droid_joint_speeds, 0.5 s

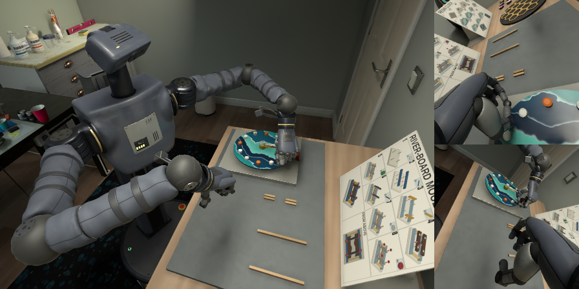R joints 95 31 -78 96 114 -72 -30, 485 -9 184, 0 0 -100, -10 100 0, 28, tips 16 18 106, 16 77 107, 6 44 74, -10 40 66, -21 39 59. L joints 80 79 -78 108 105 -57 -18, 492 317 77, -6 -7 -100, -71 70 0, 3, tips 18 -34 106, 18 -58 108, 7 -45 63, -10 -43 57, -22 -42 52. Torso joints 631. Base. Camera 816 -305 742, -56 53 -64, 72 69 -5

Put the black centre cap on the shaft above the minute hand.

[0.00, 0.00, 0.00, 0.00, 0.00, 0.00, 0.00, 0.71, 0.000, 0.000, 0.000, 0.000, 0.000, 0.000, 0.000, 0.000, 0.000, 0.000, 0.000, 0.000, 0.000, 0.000, 0.000, -0.06, 0.65, 0.07, 0.36, 0.31, -0.05, -0.32, 1.00, 0.000, 0.000, 0.000, 0.000, 0.000, 0.000, 0.000, 0.000, 0.000, 0.000, 0.000, 0.000, 0.000, 0.000, 0.000, 0.000, 0.000, 0.000, 0.000]
